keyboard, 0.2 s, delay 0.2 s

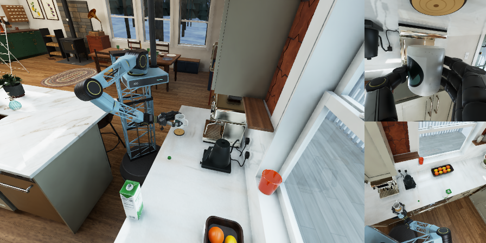R 8 754 1132, 99 7 14, -14 1 99, 71, tips 0 -49 176, 30 46 178, 0 46 178, -30 46 178. Camera 897, 3 56 83, 100 -4 0

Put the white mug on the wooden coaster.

> f17 x15
